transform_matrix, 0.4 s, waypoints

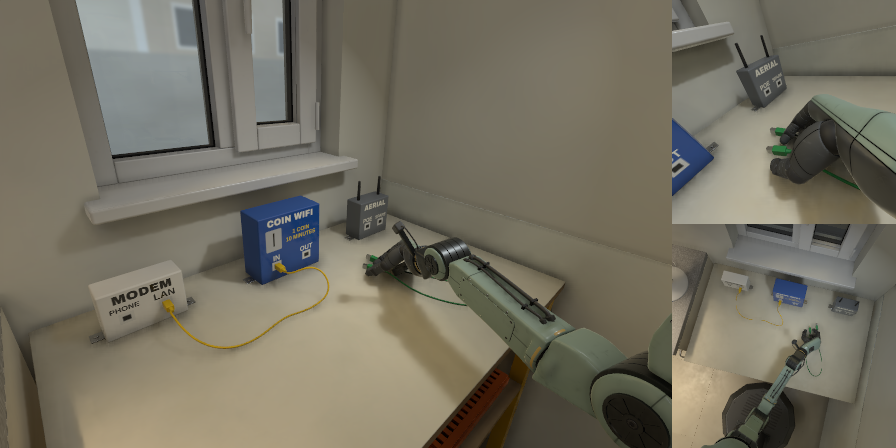R 692 -71 17, 65 38 -65, 50 -87 -1, 17, tips 19 30 148, 21 79 150, 8 52 86, -13 49 76. Base. Camera 102 434 472, 77 -49 -40, -53 -85 3
matrix: 0.572 0.495 0.654 0.692 0.317 -0.869 0.380 -0.071 0.757 -0.010 -0.654 0.017; gripper: 0.017; thumb: 0.019 0.030 0.148; index: 0.021 0.079 0.150; middle: 0.008 0.052 0.086; ring: -0.013 0.049 0.076
base: 0.000 0.000 0.000

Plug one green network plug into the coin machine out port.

matrix: 0.483 0.684 0.547 0.693 0.442 -0.730 0.522 -0.074 0.756 -0.010 -0.654 0.016; gripper: 0.016; thumb: 0.019 0.031 0.148; middle: 0.008 0.052 0.088; ring: -0.014 0.049 0.079
